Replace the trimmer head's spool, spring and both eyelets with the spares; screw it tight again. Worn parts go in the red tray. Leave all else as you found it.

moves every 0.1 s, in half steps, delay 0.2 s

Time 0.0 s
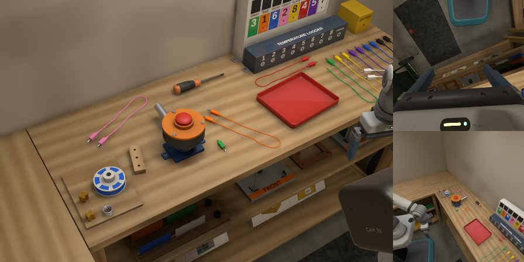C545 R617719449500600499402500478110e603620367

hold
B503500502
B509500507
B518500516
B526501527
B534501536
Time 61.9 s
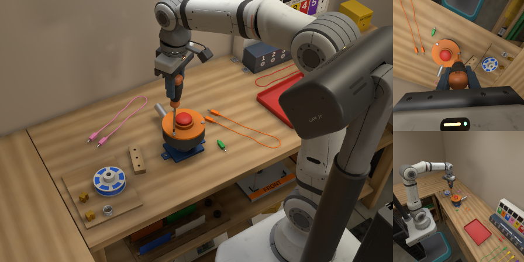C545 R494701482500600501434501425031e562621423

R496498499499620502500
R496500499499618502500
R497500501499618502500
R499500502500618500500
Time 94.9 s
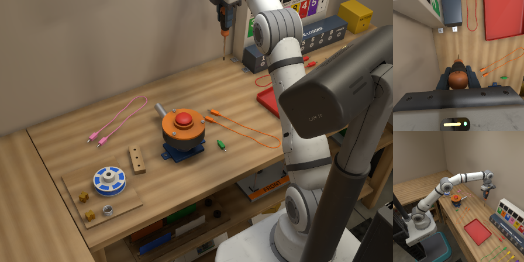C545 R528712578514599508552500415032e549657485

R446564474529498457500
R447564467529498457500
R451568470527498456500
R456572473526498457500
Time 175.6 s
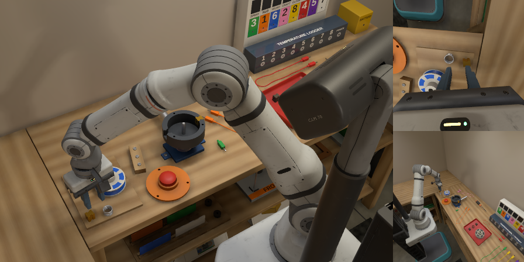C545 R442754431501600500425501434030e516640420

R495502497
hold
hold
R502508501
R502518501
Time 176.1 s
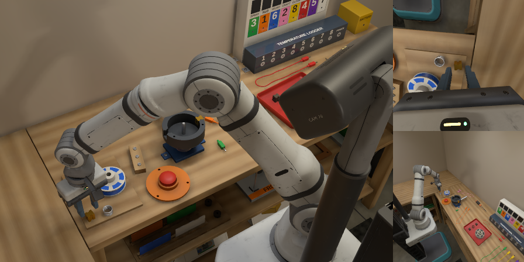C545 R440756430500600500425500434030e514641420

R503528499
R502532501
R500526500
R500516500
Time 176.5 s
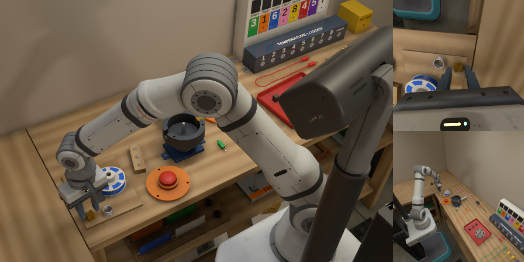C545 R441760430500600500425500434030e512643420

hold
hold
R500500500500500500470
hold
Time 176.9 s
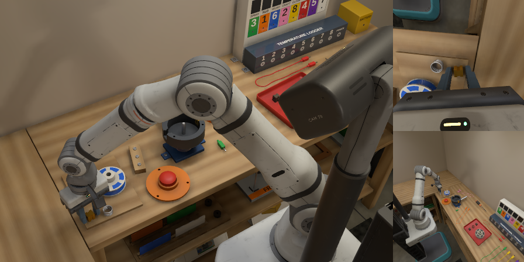C545 R441763430500600500425500434030e511644420

hold
hold
hold
hold
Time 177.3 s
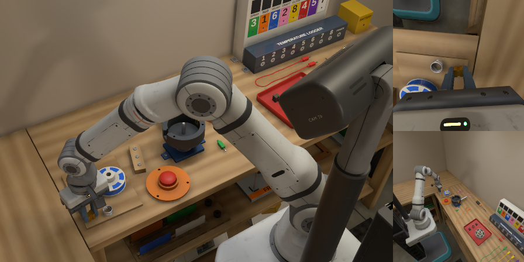C545 R441763430500600500425500434018e510644420

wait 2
R502488501
R502472501
R507452507
R516440520
R535440545500504500500
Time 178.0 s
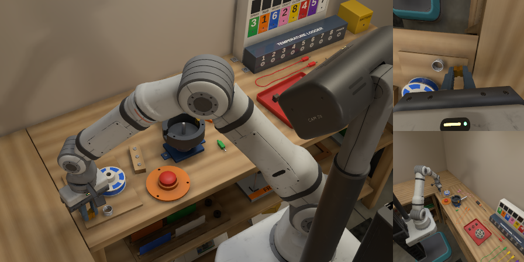C545 R441760430500600500425500434018e513642420

R555446565500506500500
R569454584500508500500
R575460593500508500500
R578466595501508498500
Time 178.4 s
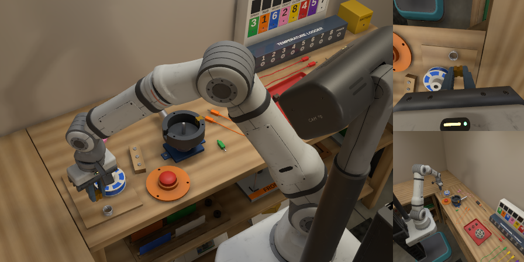C545 R450747441500600500423499436018e525634424

R580466596501508498500
R579466598501508498500
R579466598501508498500
R578472595501508498500
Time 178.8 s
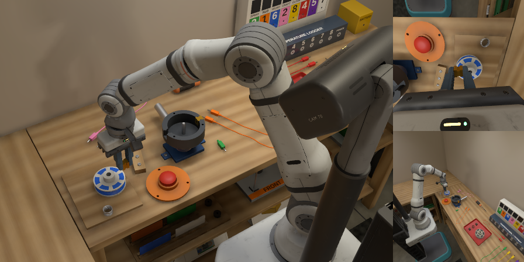C545 R468739464500600499419499441018e538629430

R577480594501508498500
R566498582503506499500
R551514565501506498500
R531520537
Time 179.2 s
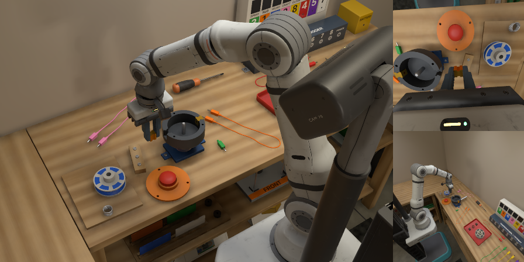C545 R482735481500600499416499445018e546627435

R512520518
R504512505502500501500
hold
hold
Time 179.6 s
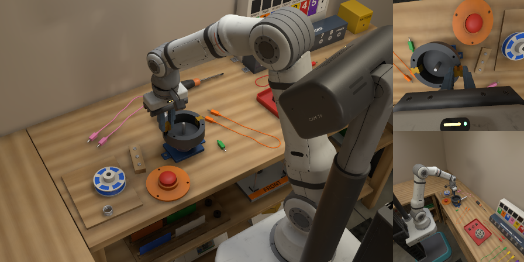C545 R488739488500600500415500447018e546628438

hold
R498500499
R500504500
R501510498
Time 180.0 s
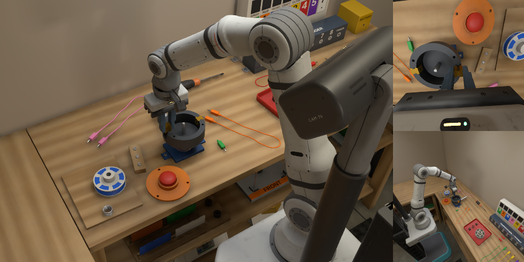C545 R488739488500600500415500447018e546628438

R501510498500498500500
R499506497500496500500
R499506497498498499500
R501506498498502499500
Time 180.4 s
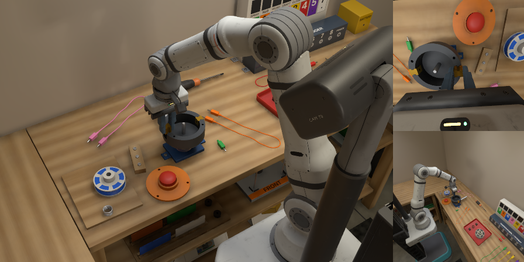C545 R488740488500600501416500446018e545628438

R503504499500506500500
R502500501500506500500
R502500501500502500500
R501504503500496500500
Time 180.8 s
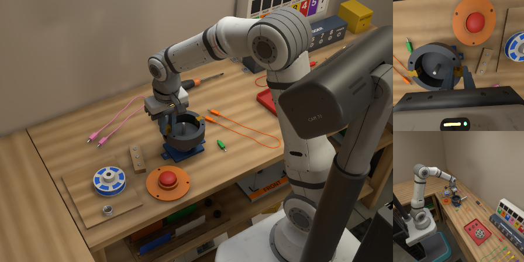C545 R488741488500600500414500448018e545628438

R499504502500494500500
R497504501500494500500
R498506499500498500500
R498506499500504500500
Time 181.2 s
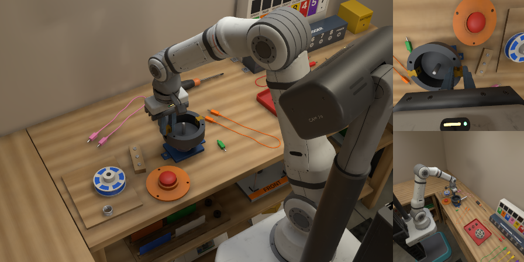C545 R488742488500600500416500446018e545629439

R500504500
R500504500
hold
hold
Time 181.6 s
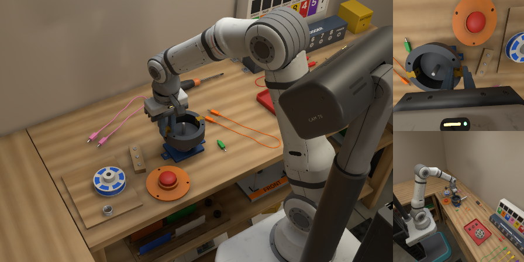C545 R488743488500600500415500447018e544629439

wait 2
R502502501
R502506501
R502510501
R502510501
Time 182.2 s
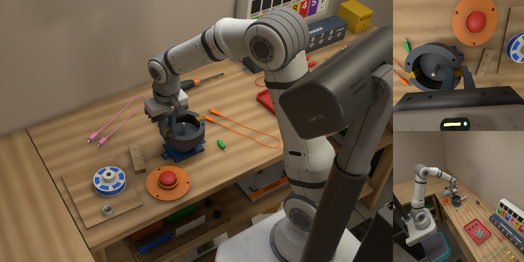C545 R488744488500600500415500447018e544629439

R502508501
R502508501
hold
hold
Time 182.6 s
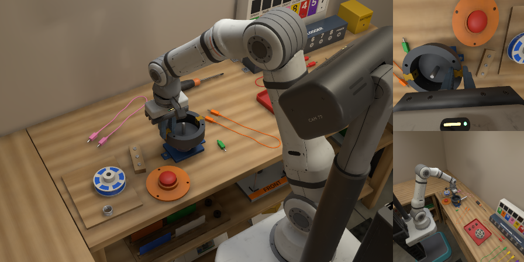C545 R488746488500600500415500447018e543630440

R500502500500500500512
R500500500
hold
R500498500
hold
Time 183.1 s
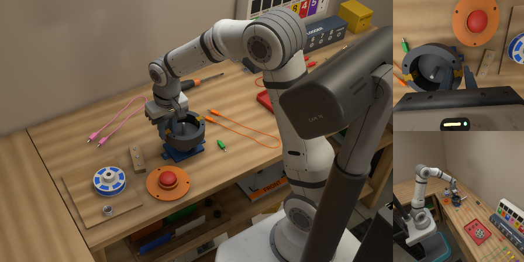C545 R488746488500600500415500447030e543630440

hold
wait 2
R500490500
R499478497500500500508
R493462488
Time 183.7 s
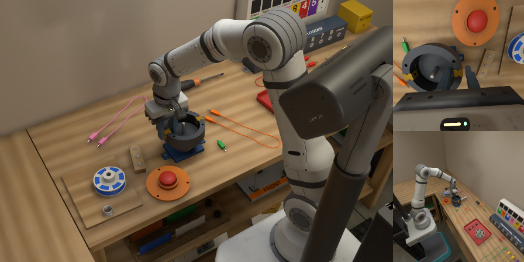C545 R488745488500600500415500447030e543629440

R484456477
R468464455
R452482432
R441504415
